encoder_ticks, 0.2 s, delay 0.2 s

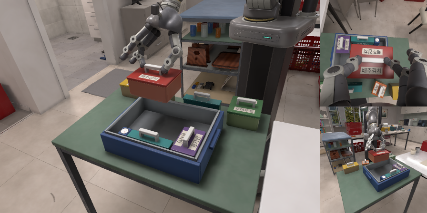R joints -8 17 -21 120 57 22 1, 658 -61 1007, 58 8 -81, 27 -96 10, 59, tips 0 -45 176, 30 99 175, 0 38 178, -30 101 174. Torso joints 740. Camera 1091 444 1287, -55 -62 -56, -71 70 -9
1955,2239,1806,3416,2699,2296,2055,59,0,-45,176,30,99,175,0,38,178,-30,101,174,740

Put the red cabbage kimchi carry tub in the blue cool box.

1870,2194,1853,3502,2742,2186,2129,44,0,-35,175,30,96,176,0,24,175,-30,100,174,740
